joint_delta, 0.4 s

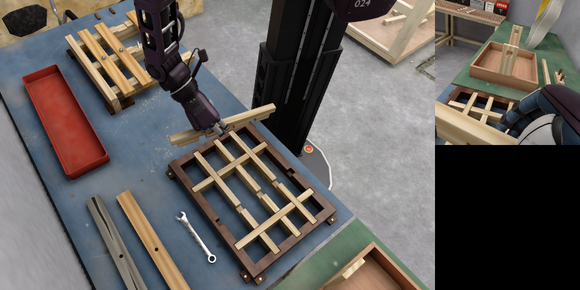R joints -25 118 -64 114 -119 -47 -139, 214 -383 252, -7 44 -89, 98 18 1, 13, tips 14 25 104, 20 51 105, 5 51 105, -9 36 47, -18 35 43. Torso joints 829. Base. Camera 662 -518 875, -53 15 -84, 26 96 1

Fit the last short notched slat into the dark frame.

R500496486490494482499487t501513497i499494498m500495498r500500500l500500500 B545520597
